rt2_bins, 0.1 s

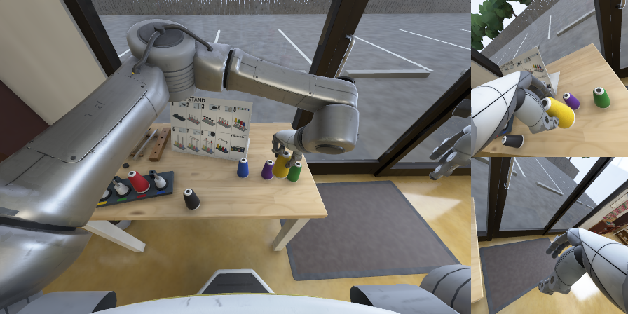R 364 -499 343, 0 0 -100, 64 -77 0, 60, tips 12 12 134, 26 89 136, 7 89 135, -11 43 71. L 478 -174 243, 2 0 -100, -94 -35 -1, 36, tips 14 -25 134, 26 -77 135, 7 -77 135, -11 -46 60. Base. Camera 133 -6 639, 67 -1 -74, -2 -100 0

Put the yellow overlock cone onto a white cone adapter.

0 128 128 128 128 128 128 106 128 128 128 128 128 128 128 128 128 128 128 128 128 147 129 127 128 132 203 128 128 128 128 128 128 128 128 128 128 128 128 128 128 128
